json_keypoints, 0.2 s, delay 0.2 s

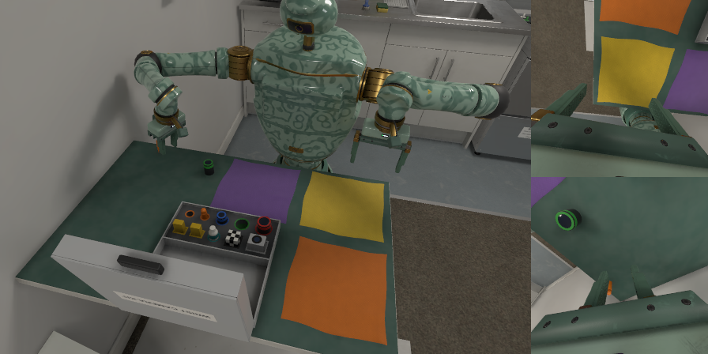R 462 -356 130, -7 -20 -98, 97 -26 -1, 39. L 410 275 208, 0 0 -100, 0 -100 0, 110. Base. Camera 1160 207 798, -69 -23 -69, -33 94 1
{"right": {"points": [469.7, -331.1, 247.7, 433.3, -347.9, 130.8, 490.6, -363.3, 130.2]}, "left": {"points": [409.8, 274.7, 327.8, 410.3, 210.0, 207.7, 410.1, 339.9, 208.0]}, "base": [0.0, 0.0, 0.000]}

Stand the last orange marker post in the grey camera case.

{"right": {"points": [434.7, -376.5, 243.7, 400.4, -389.3, 125.6, 459.3, -397.5, 124.4]}, "left": {"points": [409.6, 274.6, 327.9, 410.1, 209.9, 207.8, 410.0, 339.9, 208.0]}}
